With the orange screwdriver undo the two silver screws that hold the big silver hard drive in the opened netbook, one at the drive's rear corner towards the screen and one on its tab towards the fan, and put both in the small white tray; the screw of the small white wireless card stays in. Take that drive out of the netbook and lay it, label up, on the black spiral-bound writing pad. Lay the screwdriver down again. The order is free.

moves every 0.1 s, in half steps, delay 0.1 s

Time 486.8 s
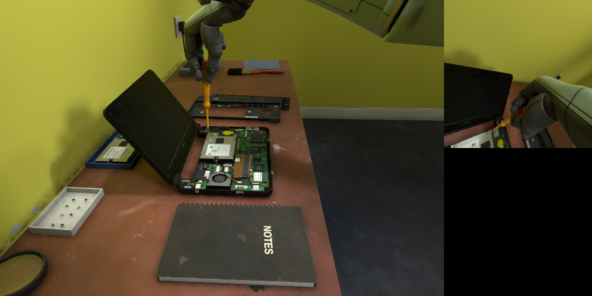C529 R489548416497600508442491581004t520545648i531566649m508569650r486552567e583514345

R498502499499560498500
R496500499499560498500
R496500499501560498500
R496500499501558498500
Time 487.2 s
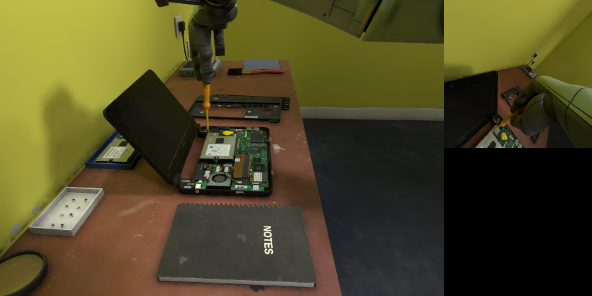C529 R489548416500600509484492598004t520545648i531566649m508569650r486552567e574511345

R496500499499558498500
R496500501498560499500
R496500501499558496500
R496500501499550496500
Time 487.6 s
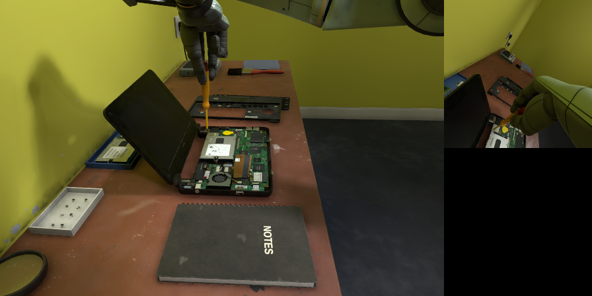C529 R488549416504600508528492596004t520545648i531566649m508569650r486552567e560505348

R498502501499540498500
R500502500498528499500
R502500501498516499500
R502500501500508500500
